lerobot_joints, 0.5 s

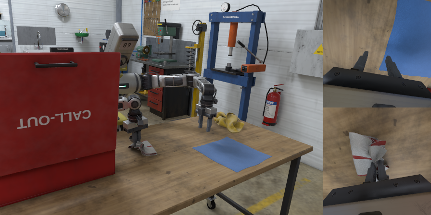R joints 83 28 -81 96 -93 91 67, 448 -67 41, 0 10 -99, 2 -99 -10, 8. L joints 101 48 -100 78 98 -90 -59, 521 302 81, 1 0 -100, 100 1 1, 51. Torso joints 293. Base. Camera 1470 -650 573, -78 55 -28, 56 83 5
{"right_j1.pos": 83.3, "right_j2.pos": 28.2, "right_j3.pos": -80.9, "right_j4.pos": 96.4, "right_j5.pos": -92.9, "right_j6.pos": 91.1, "right_j7.pos": 66.7, "right_grip.pos": 7, "left_j1.pos": 101.5, "left_j2.pos": 47.8, "left_j3.pos": -99.8, "left_j4.pos": 78.5, "left_j5.pos": 97.6, "left_j6.pos": -90.0, "left_j7.pos": -59.1, "left_grip.pos": 46, "t1.pos": 292.6, "forward.pos": 0.0, "left.pos": 0.0, "turn_left.pos": 0.0}

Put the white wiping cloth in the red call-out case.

{"right_j1.pos": 90.1, "right_j2.pos": 28.2, "right_j3.pos": -77.8, "right_j4.pos": 98.3, "right_j5.pos": -87.1, "right_j6.pos": 99.6, "right_j7.pos": 62.4, "right_grip.pos": 5, "left_j1.pos": 101.5, "left_j2.pos": 47.8, "left_j3.pos": -99.8, "left_j4.pos": 78.5, "left_j5.pos": 97.6, "left_j6.pos": -90.0, "left_j7.pos": -59.1, "left_grip.pos": 46, "t1.pos": 292.6, "forward.pos": 0.0, "left.pos": 0.2, "turn_left.pos": 0.0}
